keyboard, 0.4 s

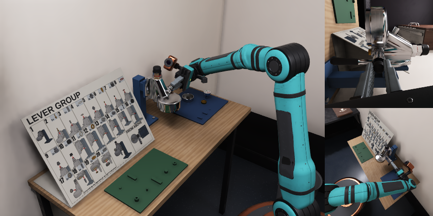R 42 737 1306, -59 0 -80, 18 -98 -13, 18. Base. Camera 906, 0 55 84, 100 1 0

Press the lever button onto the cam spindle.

> a2 s3 x18
